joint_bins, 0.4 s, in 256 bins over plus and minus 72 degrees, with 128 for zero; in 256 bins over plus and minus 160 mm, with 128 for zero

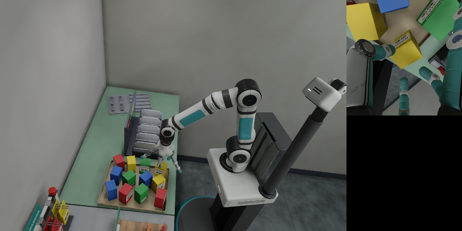R joints 13 4 131 1 44 107, 428 -79 134, 0 1 -100, -49 -87 -1, 58, tips 0 -37 146, 109 -35 133, 22 30 146, -22 30 146, -113 -37 129. Torso joints 683. Base. Camera 654 774 1228, -21 -73 -65, -98 16 13

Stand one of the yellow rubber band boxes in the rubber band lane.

128 128 128 127 128 130 94 128 128 128 128 128 128 128 128 128 128 128 128 128 128 128 128 128 128 128
